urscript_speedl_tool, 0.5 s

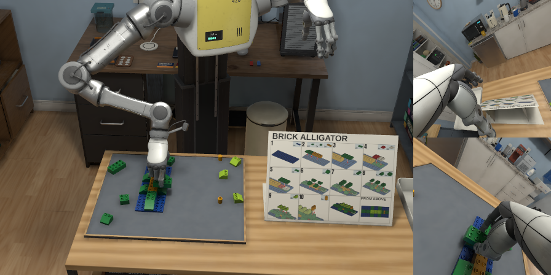R -148 1153 1350, -1 100 0, -12 0 -99, 14, tips 15 30 134, 18 71 135, 7 48 68, -11 45 61. L 324 669 1412, 0 100 0, -36 0 93, 104, tips 9 10 133, 25 -112 135, 6 -113 135, -11 -113 131. Base. Camera 1222, 0 58 81, 100 -1 0

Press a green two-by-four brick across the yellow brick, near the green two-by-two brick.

speedl(in_tool([-0.058, 0.009, 0.006, 0.00, 0.00, -0.09]), a=5) # right
rq_move(255) # right
set_thumb([0.002, 0.001, 0.000]) # right
set_index([0.000, 0.000, 0.000]) # right
set_middle([0.000, 0.000, 0.000]) # right
set_ring([0.000, 0.003, -0.002]) # right
speedl(in_tool([0.000, -0.001, 0.000, 0.00, 0.00, 0.00]), a=5) # left
rq_move(0) # left
set_thumb([0.000, 0.000, 0.000]) # left
set_index([0.000, 0.000, 0.000]) # left
set_middle([0.000, 0.000, 0.000]) # left
set_ring([0.000, 0.000, 0.000]) # left
set_base([0.000, 0.000, 0.000])
